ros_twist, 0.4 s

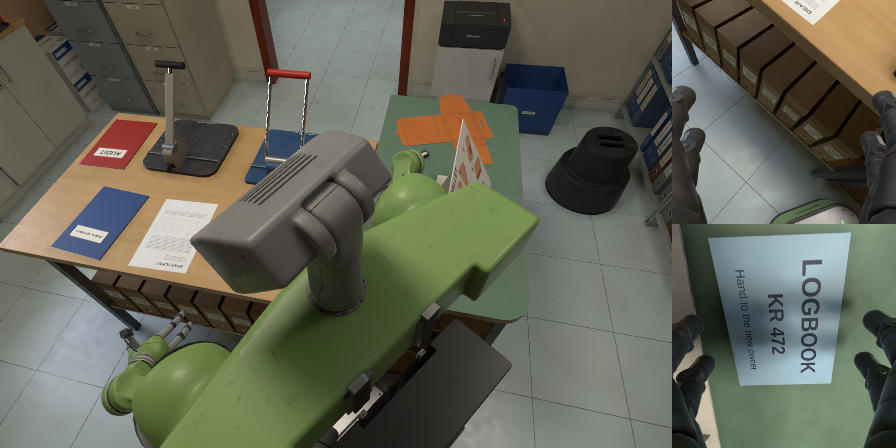R 342 -529 42, 1 -1 -100, 81 59 0, 119, tips 18 -68 146, 18 67 147, -18 67 147, -18 -67 147. L 502 248 104, 68 -35 -64, -28 -94 22, 126, tips 18 74 147, 18 -74 147, -18 -74 147, -18 74 147. Base. Camera -143 126 1075, 48 -37 -79, -67 -74 -6

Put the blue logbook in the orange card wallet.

right_twist: {linear: {x: -0.001, y: 0.003, z: -0.002}, angular: {x: 0.00, y: 0.00, z: 0.00}}
right_gripper: {position: 0.119}
right_thumb: {thumb_x: 0.000, thumb_y: 0.003, thumb_z: 0.001}
right_index: {index_x: 0.000, index_y: 0.000, index_z: 0.000}
right_middle: {middle_x: 0.000, middle_y: 0.000, middle_z: 0.000}
right_ring: {ring_x: 0.000, ring_y: 0.000, ring_z: 0.000}
left_twist: {linear: {x: 0.000, y: 0.000, z: 0.000}, angular: {x: 0.00, y: 0.00, z: 0.00}}
left_gripper: {position: 0.126}
left_thumb: {thumb_x: 0.000, thumb_y: 0.000, thumb_z: 0.000}
left_index: {index_x: 0.000, index_y: 0.000, index_z: 0.000}
left_middle: {middle_x: 0.000, middle_y: 0.000, middle_z: 0.000}
left_ring: {ring_x: 0.000, ring_y: 0.000, ring_z: 0.000}
cmd_vel: {linear: {x: 0.000, y: 0.000}, angular: {z: 0.000}}
